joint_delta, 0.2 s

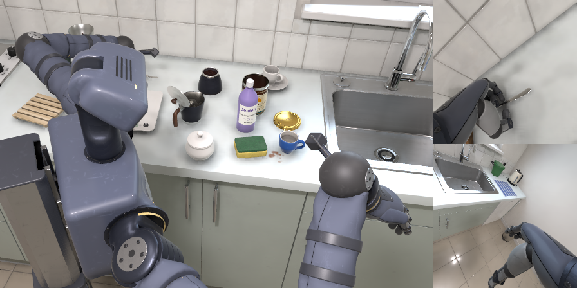R joints 119 71 -74 112 -89 99 -139, 449 -329 309, 0 0 -100, 100 0 0, 96, tips 15 -12 123, 21 106 124, 4 106 125, -13 107 122, -28 104 102. L joints 72 117 -93 100 60 -48 65, 278 725 -5, 1 0 -100, -44 -90 0, 8, tips 17 -31 106, 18 -64 107, 6 -44 74, -10 -40 66, -22 -39 60. Torso joints 663. Base. Camera 4 -655 948, 30 67 -68, 93 -37 3

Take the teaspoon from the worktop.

R500497500499500501501500 L499497496496500503500500t500500501i500501501m500500500r499500500l500501500 B500500500
